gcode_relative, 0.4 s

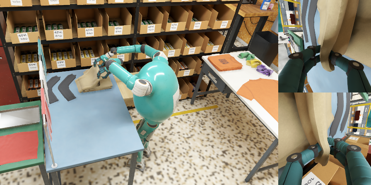R 643 -182 923, 58 51 -63, 47 42 77, 4, tips 0 -11 145, 12 10 146, -12 9 146. L 522 -36 926, 59 52 -62, -47 -41 -79, 2, tips 0 12 144, 12 -9 146, -12 -7 146. Base. Camera -352 1499 2279, 22 -73 -65, -92 -37 10

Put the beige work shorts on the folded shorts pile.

T1 G91 G1 X-13.2 Y-11.8 Z-13.7 A0.1 B-0.5 C0.0 S0.0
T2 G91 G1 X-13.5 Y-11.9 Z-13.7 A0.2 B-0.5 C0.0 S0.0
